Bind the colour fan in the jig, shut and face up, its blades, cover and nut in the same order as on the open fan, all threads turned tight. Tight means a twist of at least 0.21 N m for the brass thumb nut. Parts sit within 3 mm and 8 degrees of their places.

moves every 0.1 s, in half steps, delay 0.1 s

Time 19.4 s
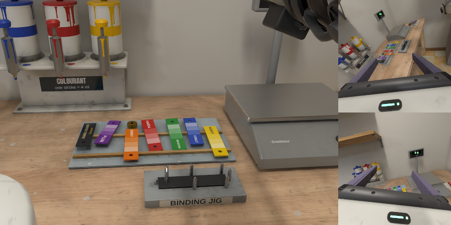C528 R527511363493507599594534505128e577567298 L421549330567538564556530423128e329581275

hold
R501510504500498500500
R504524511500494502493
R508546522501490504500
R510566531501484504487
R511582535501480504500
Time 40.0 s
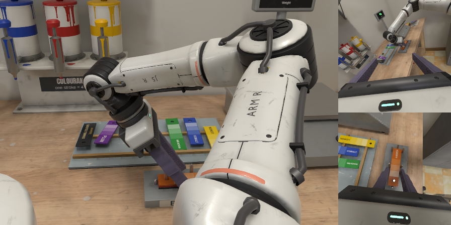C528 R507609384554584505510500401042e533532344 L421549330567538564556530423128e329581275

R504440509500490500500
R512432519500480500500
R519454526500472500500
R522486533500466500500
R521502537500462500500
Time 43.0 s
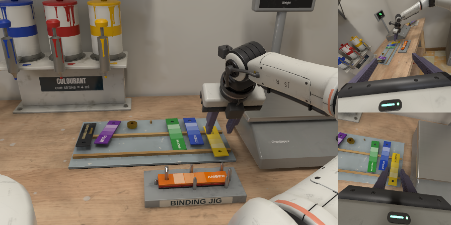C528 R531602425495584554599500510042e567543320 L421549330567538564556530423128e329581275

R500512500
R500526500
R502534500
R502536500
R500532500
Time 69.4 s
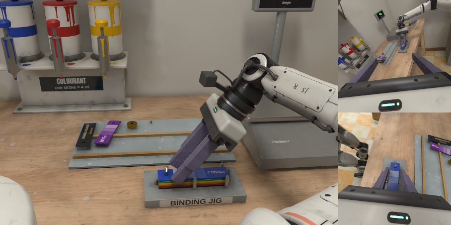C528 R503605383441581494490500600045e570551317 L421549330567538564556530423128e329581276

hold
hold
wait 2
R500480502
R497460505500502500500e498488502
R486450518500514500500e494482507
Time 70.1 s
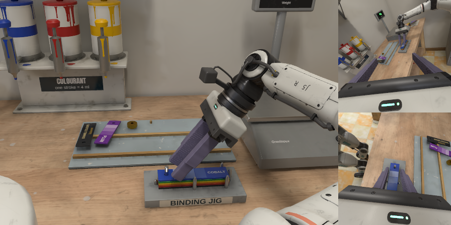C528 R503602384441581495491500600042e569550317 L421549330567538564556530423128e329581276

R473452533500526500500
R467472544500532500500
R463492550500536500500
R463502552500538500500
R465502552500538500500
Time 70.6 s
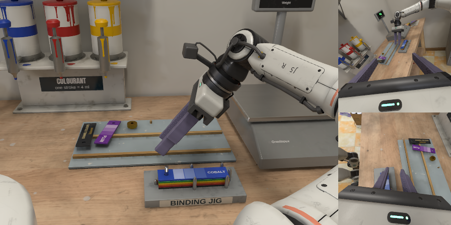C528 R495595394442581511518500598042e567547320 L421549330567538564556530423128e329581275

R465502552500538500500
R465502552500538500500
R465502552500538500500
R465504550500538500500
R465502550500538500500e467478530
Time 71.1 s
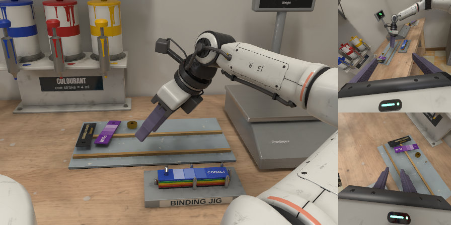C528 R485595409450581530552501585042e562545326 L421549330567538564556530423128e329581275

R467502550500538500500
R467502550502538500500
R467504550500538500500
R469502551500538500500
R468502549500538500500
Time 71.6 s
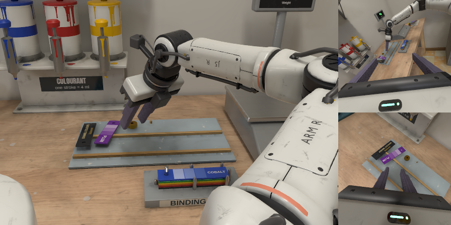C528 R475596423464582545579501561042e551539335 L421549330567538564556530423128e329581275

R468502547500538498500
R470502549500538498500
R470502549500538500500
R470504547502538500500
R468502547502538500500
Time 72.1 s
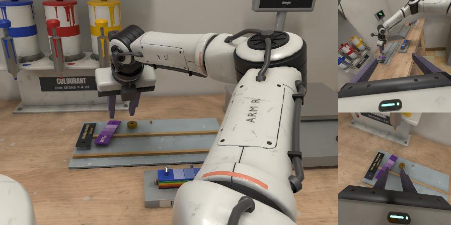C528 R467597437483582555596500529042e532535345 L421549330567538564556530423128e329581275

R468504547500538500500e400496522
R470506545500536500500
R474508540500534498500
R480520527500524498500
R487528514502514500500
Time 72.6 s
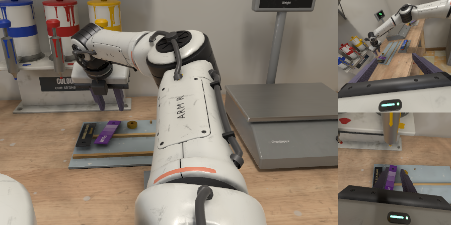C528 R458599449503582557600500496042e505537351 L421549330567538564556530423128e329581275

R496524507
R499512504
hold
hold
hold
R502512500
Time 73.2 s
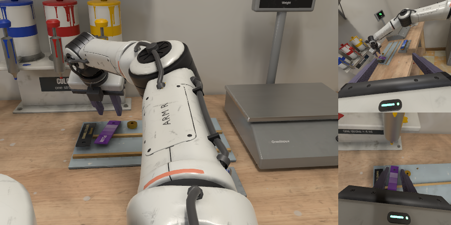C528 R457603450505582557600500492042e499541351 L421549330567538564556530423128e329581275

R502526500
R502536500
R500538502
R500532500
R500524500
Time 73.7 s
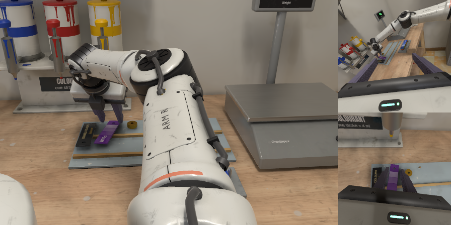C528 R458610450505582557600500492042e499544352 L421549330567538564556530423128e329581275

R500512500
hold
hold
R500498500500500500486
hold
hold
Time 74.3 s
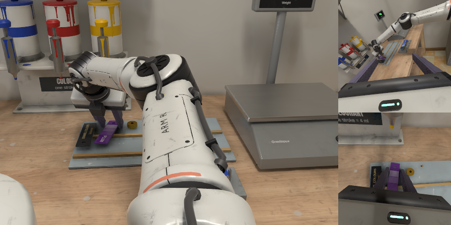C528 R458613450505582557600500492042e498546352 L421549330567538564556530423128e329581275

hold
hold
hold
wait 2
R500482500500500500490
R502462498500498500500
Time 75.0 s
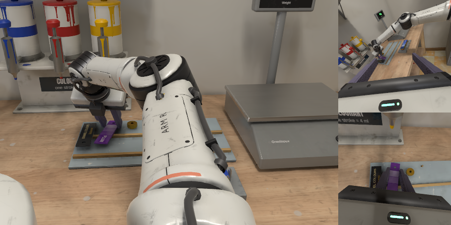C528 R458613450505582557600500492035e498546352 L421549330567538564556530423128e329581275

R508448489500488500500
R515444478500478500500
R520452469500470502500
R521462466500466502500
R522470464500464502500
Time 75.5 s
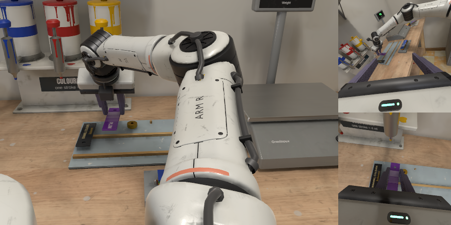C528 R461600445494581558599500510035e512537350 L421549330567538563556530423128e329581275

R524472460500464502500
R527478459502462502500
R527484457502462502500
R530492455500464502500
R532496451500464502500
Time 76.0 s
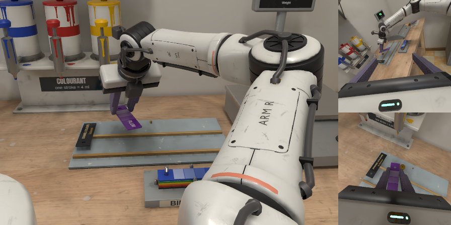C528 R468593433472580553590501544035e536536343 L421549330567538563556530423128e329581275

R535500450500464500500
R533500450500464500500
R533502450500462502500
R533502448500462502500
R535502448502464502500
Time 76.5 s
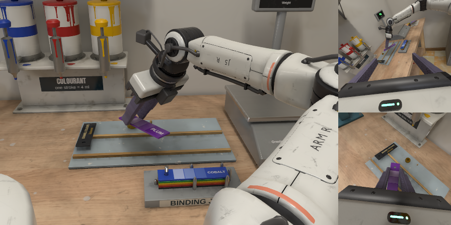C528 R478593419454579541569502573035e554541334 L421549330567538563556530423128e329581275

R535500448502462500500
R535500448500462500500
R535500448500464502500
R537502446500464502500e524508472
R537502446502462500500e519504477
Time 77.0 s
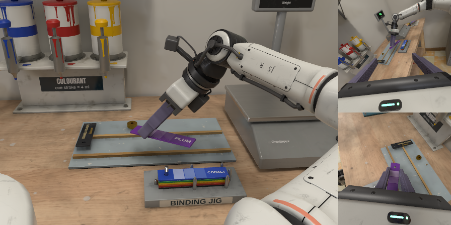C528 R488593404442578524540502592035e564547324 L421549330567538563556530423128e329581275

R537500448502462500500e517506479
R537500448500462500500e511504484
R537500446500462500500
R537502448502464502500
R532506455500470502500
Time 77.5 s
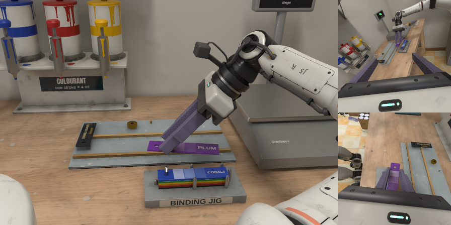C528 R498593390436577503504500600035e568548319 L421549330567538564556530423128e329581275

R526512464500476500500
R514518480500486500500
R506520493
R500518498
R500512500500500498500
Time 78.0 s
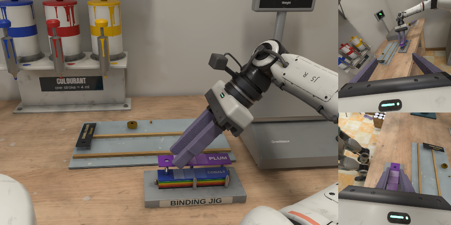C528 R503597383436576493490500599035e570550316 L421549330567538564556530423128e329581275

R500506502
hold
hold
hold
R500504500
R500512500
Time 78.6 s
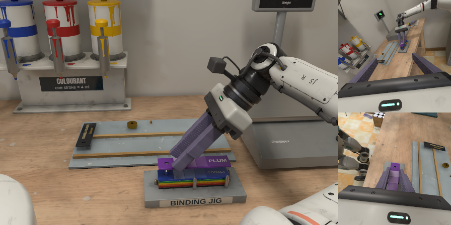C528 R503598383436577493490500599035e570550316 L421549330567538564556530423128e329581275

R500516500
R500518500
R500520500
R500520500500500500510
R500512500500500500507
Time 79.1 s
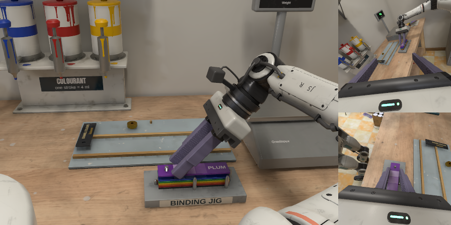C528 R503603383436577493490500599035e570551316 L421549330567538564556530423128e329581275

hold
hold
hold
hold
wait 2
R500482502
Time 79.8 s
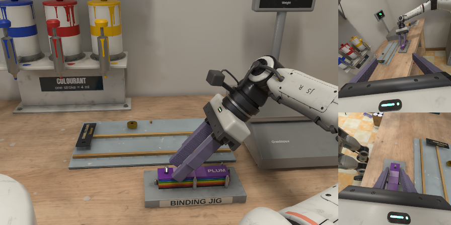C528 R503604383436577493490500599042e570551317 L421549330567538564556530423128e329581275

R495464505500504500500
R479454514500514500500
R464456527498524498500
R454474536496532497500
R449492539496536497500
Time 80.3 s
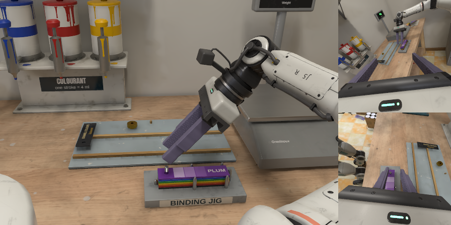C528 R497594388437577501503501600042e569549317 L421549330567538564556530423128e329581275

R449502541497536495500
R449502541499536496500e484484519
R451502541498536498500
R451500539498536498500
R451502539496538497500
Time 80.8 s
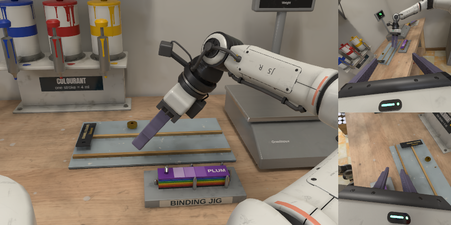C528 R483595399443580520537503593042e565546323 L421549330567538564556530423128e329581275

R451502539498538498500
R451502539498536498500
R454502538496536497500
R453502539497538495500
R451500539499538496500
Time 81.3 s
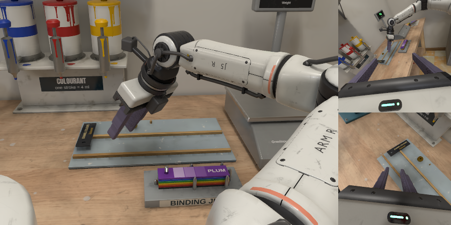C528 R469595410456582535567504574042e555541333 L421549330567538564556530423128e329581275

R454500538498538498500
R454502536498538498500
R454504536497536495500e422470533
R454502538496536497500
R454500538498538498500
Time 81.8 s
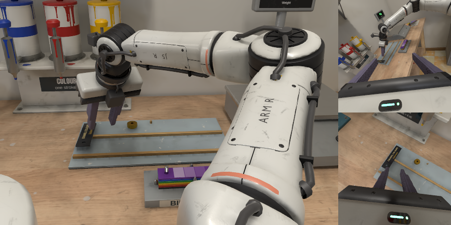C528 R456596420474585546589502546042e536534343 L421549330567538564556530423128e329581275

R456502534499536496500
R457504532499534496500
R461510531498532498500
R471522521500522498500
R483528511500512498500
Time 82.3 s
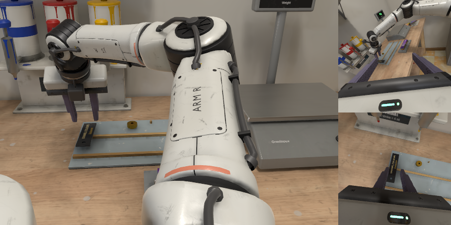C528 R444598429492587549599500515042e510532349 L421549330567538564556530423128e329581275

R495520505
R500510502
hold
R500502500
hold
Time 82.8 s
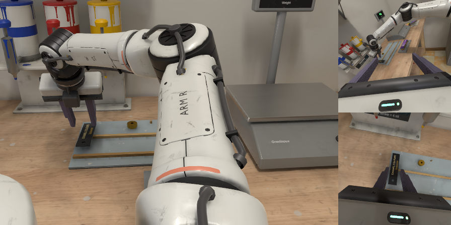C528 R443602430494587550599500512042e505535350 L421549330567538564556530423128e329581275

hold
R500512500
R500524500500502502500
R500536500
R500538502
R500534502
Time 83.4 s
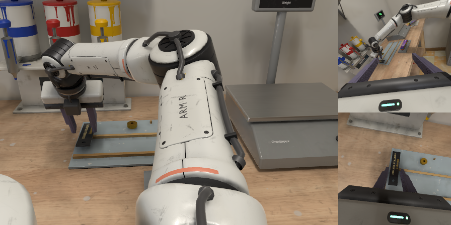C528 R443608430494587550599500511042e505537351 L421549330567538564556530423128e329581275

R500522500
R500512498
hold
hold
R500498502500500500486
hold
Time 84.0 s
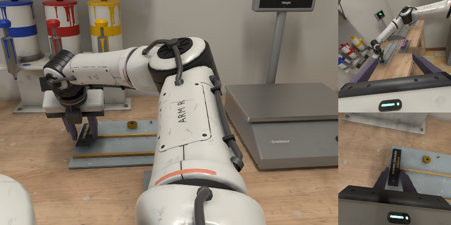C528 R443612430494587550599500511042e505539351 L421549330567538564556530423128e329581275

hold
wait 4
R500500500500500500490
hold
hold
R500482500
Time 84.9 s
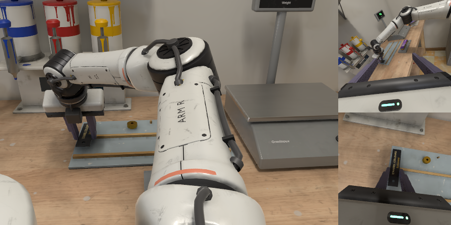C528 R443612431494587550599500511035e505539351 L421549330567538564556530423128e329581275

R502464498500502500500
R514450491502510500500
R526446483502522498500
R537452479500530498500
R542464474500534498500
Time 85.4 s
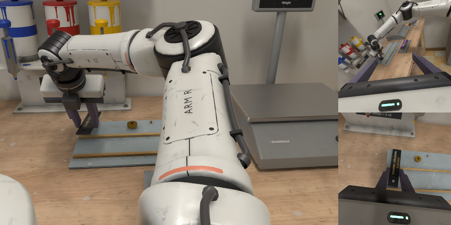C528 R447600428500586551600500500035e507534350 L421549330567538563556530423128e329581275

R544474472500536498500
R547478471500536498500e504470491
R550482467501536496500
R552486466503536496500
R552494464502536498500
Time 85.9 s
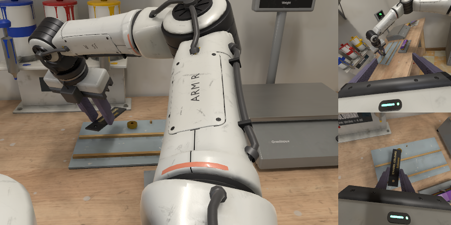C528 R460594420519585549594499466035e510526347 L421549330567538563556530423128e329581275

R554498464500536498500
R555500462500538498500
R555500460500538498500
R555500460500536498500
R555500460500536498500
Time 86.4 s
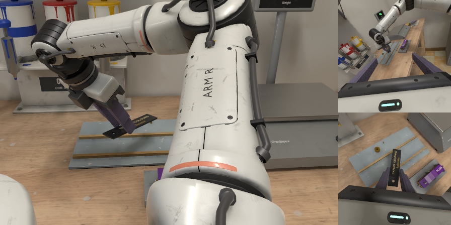C528 R475593409536584541576499435035e515523345 L421549330567538563556530423128e329581275

R553500460501536496500
R553500460501536496500
R553500460500536498500
R553500460502536498500
R553500460502536498500e520494492
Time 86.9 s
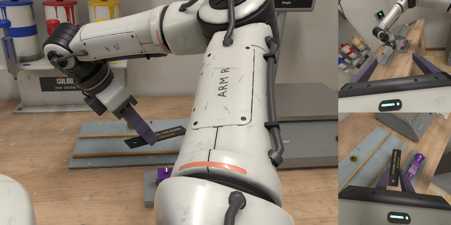C528 R490593398550582527550499413035e520522344 L421549330567538563556530423128e329581275

R551500459500536498500
R552498457500536498500
R549500459500534498500
R542506466500530498500
R532512474500522498500
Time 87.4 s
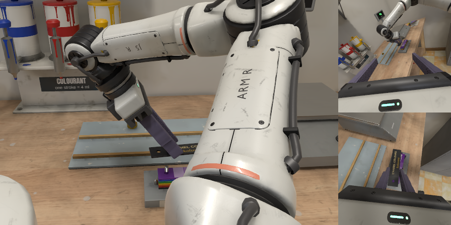C528 R504593386557581510518500402035e528521342 L421549330567538564556530423128e329581275

R517518485500512498500
R505520495
R500516500
R500510502
hold
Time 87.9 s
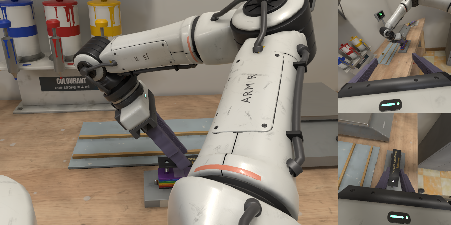C528 R508598384559581506510500401035e530523342 L421549330567538564556530423128e329581275

hold
hold
R500504500
R500510500500502500500
R500516500
R500518500
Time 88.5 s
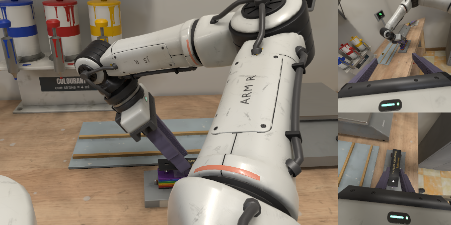C528 R508599384559581505509500400035e530524342 L421549330567538564556530423128e329581275

R500518500
R500518500
R500512500
hold
hold
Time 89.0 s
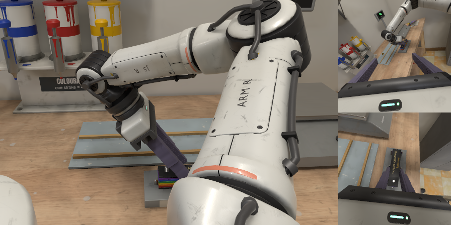C528 R508603384559581505509500400035e529526343 L421549330567538564556530423128e329581275

R500500500500500500510
R500500500500500500507
hold
hold
R500490500
R500474502500498500500
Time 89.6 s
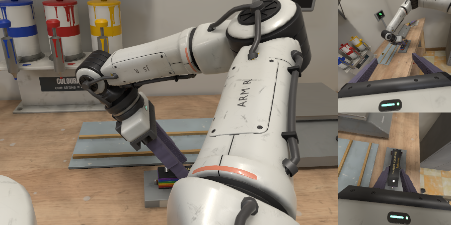C528 R508603384559581505509500400042e529526343 L421549330567538564556530423128e329581275

R493464513500490500500
R485462532500480500500
R481472545500472500500e488482498
R477488551500466500500
R475500552500464500500
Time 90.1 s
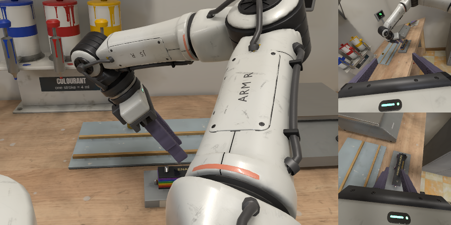C528 R505595390557581513523500403042e528522342 L421549330567538564556530423128e329581275

R475504552500464500500
R475504554502464500500
R475504552502464500500
R475502552500464500500
R473502552500464500500
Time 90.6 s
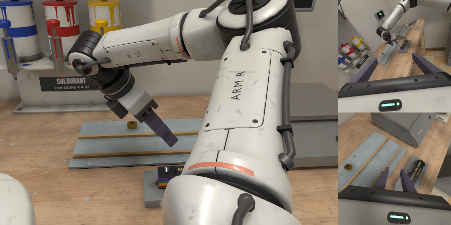C528 R498596404549581532555500416042e526523343 L421549330567538564556530423128e329581275

R473502552502464500500
R473502552502466500500
R473502552500466500500
R473504552500464500500
R474504550502464502500e504506501
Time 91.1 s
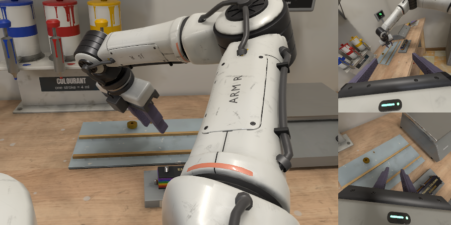C528 R491596419536581547580499439042e525526344 L421549330567538564556530423128e329581275

R472502549502464502500
R472500549500464500500
R472504549500464500500
R472504549502464500500
R472502547502464500500
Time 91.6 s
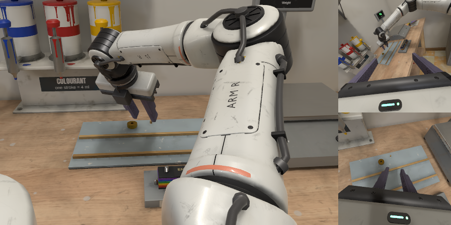C528 R483597433518581556595500470042e525529345 L421549330567538564556530423128e329581275

R472502547500464500500
R470502547500464500500
R472506545500466500500
R475508544502468500500
R479514534502474500500
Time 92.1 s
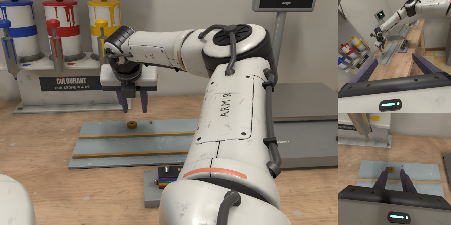C528 R475598446498581558600500504042e522535348 L421549330567538564556530423128e329581275

R486524520502482500500
R494524509
R499514504500498500500
R500506502
hold
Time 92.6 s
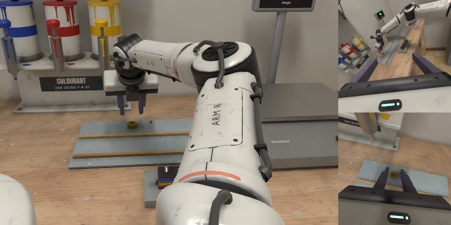C528 R472603452490581558598500518042e519540350 L421549330567538564556530423128e329581275

hold
hold
R500512500
R500528500
R500534500
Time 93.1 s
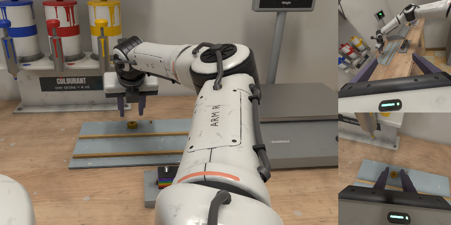C528 R472605452490581558598500518042e519541350 L421549330567538564556530423128e329581275

R500534500
R500530500
R500522500
R500512500
R500504500
